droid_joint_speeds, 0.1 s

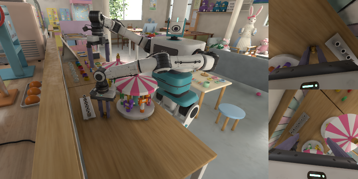R joints 123 37 -103 82 -65 101 -67, 490 -218 270, 0 0 -100, -93 -38 0, 128. L joints 97 -11 -125 39 -57 74 87, 574 -20 17, 0 0 -100, 69 -73 0, 29. Torso joints 299. Base. Camera 826 596 549, -53 -70 -48, -81 59 2

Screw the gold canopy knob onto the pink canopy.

[0.00, 0.00, 0.00, -0.01, 0.00, 0.00, 0.00, 0.00, -0.02, -0.01, 0.00, -0.03, 0.00, 0.00, -0.01, 1.00, 0.000, 0.000, 0.000, 0.00]
